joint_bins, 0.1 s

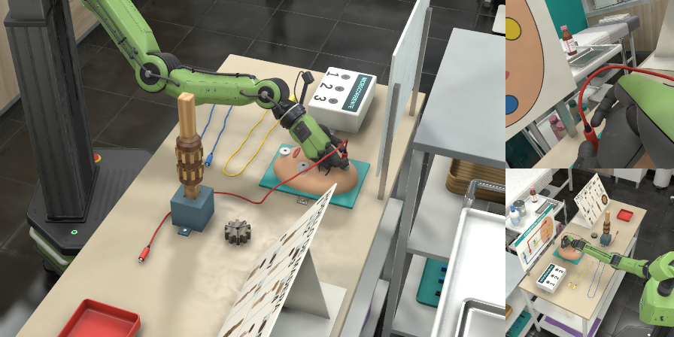R joints 38 36 56 -43 92, 693 -570 71, 76 4 -64, 9 -99 6, 12, tips 19 28 106, 17 66 108, 6 44 67, -10 42 59. Torso joints 620. Base. Camera 495 -1913 1155, -1 77 -64, 100 1 0

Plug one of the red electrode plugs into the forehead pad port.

128 128 128 128 128 32 127 128 128 128 128 128 128 128 129 128 128 130 128 128 128 128
